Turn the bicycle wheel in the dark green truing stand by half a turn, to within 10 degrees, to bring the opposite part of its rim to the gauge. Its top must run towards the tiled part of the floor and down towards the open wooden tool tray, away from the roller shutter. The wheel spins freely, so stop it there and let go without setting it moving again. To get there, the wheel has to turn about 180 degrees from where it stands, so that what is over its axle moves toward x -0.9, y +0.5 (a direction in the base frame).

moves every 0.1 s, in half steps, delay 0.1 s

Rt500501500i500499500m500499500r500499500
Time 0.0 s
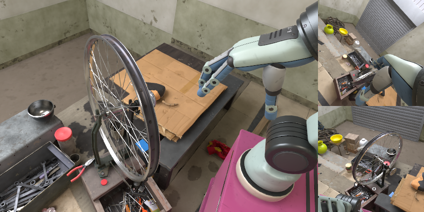C545 R535554309499600500409499542081t513490603i518589604m503590605r489590602l476588586e660527321

R499502509500502500500t500509501i500491501m500491500r500491500l500493504
R496506521500506500500t500511501i500486501m500488500r500488500l500491504
R490514537502510501500t500514501i500487501m500488500r500489500l501491504
R485520552502512501500t500502500i500499500m500500499
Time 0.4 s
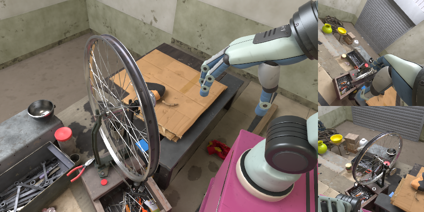C545 R534555312499600500410499544067t513499604i518578605m503580605r490580602l476580590e660527321

R480526570502516501500t500512500i500496500m500498500r500494500l500495502
R475532584503520499500t500504500m500495500r500497500
R474536593503522499500i500497500m500495501r500497500l500497501
R475538596503522502500i500499500m500495500
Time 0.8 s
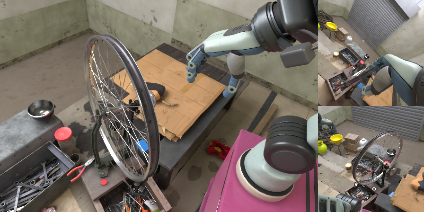C545 R529562328500600502417499556054t513508605i518573606m503575605r490574602l477575592e657526319

R476538594503520502500t500511499i500495500m500498500
R476536594503520502500t500499500i500501500m500500499
R476538594502520504500i500501500m500499500
R476538594502520504500t500494500i500502500
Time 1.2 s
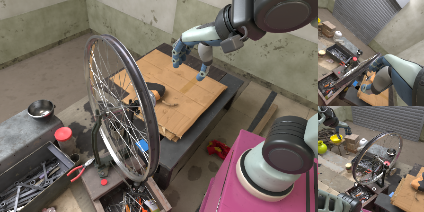C545 R522571352498600504428496569051t513509605i518572606m503573605r490573602l477574592e647523317

R477540595502520504500
R477540595501520506500
R479540594500520507500
R480542595500520507500
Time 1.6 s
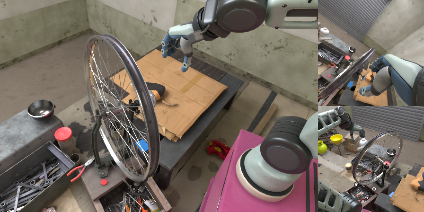C545 R518579370496600504438494578053t513507605i518572606m503572605r490573602l477574592e638520318

R482542596500518507500
R481542593500516507500
R482544596499516509500
R483542594498514511500
